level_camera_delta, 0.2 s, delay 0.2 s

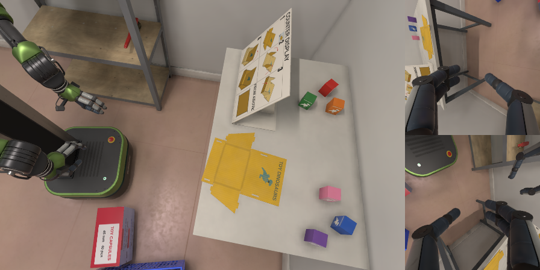R -443 771 244, 19 79 58, 25 -62 75, 44, tips 0 -31 145, 12 30 147, -12 30 147. L -407 772 436, 68 69 -24, -66 72 23, 44, tips 0 31 145, 12 -30 147, -12 -30 147. Base. Camera 844, 2 92 39, 100 -2 0

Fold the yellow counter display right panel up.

R501500500500500500501t500500500i500500500m500500500 L501500500500500500501t500500500i500500500m500500500 B595505468
